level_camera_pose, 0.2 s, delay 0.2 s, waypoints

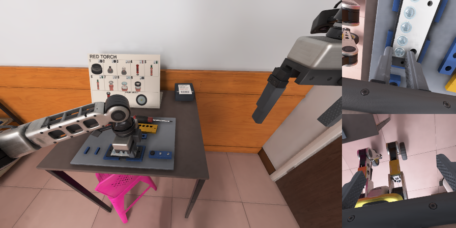R 221 148 163, 0 100 0, 100 0 -6, 110. L -145 416 261, 0 100 0, 5 0 100, 21. Base. Camera 462, 0 66 75, 100 0 0
R555537291500600500600500494110 L464604315500600500505500600021 B500500500

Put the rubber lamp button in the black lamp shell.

L471599315500600500533500594025
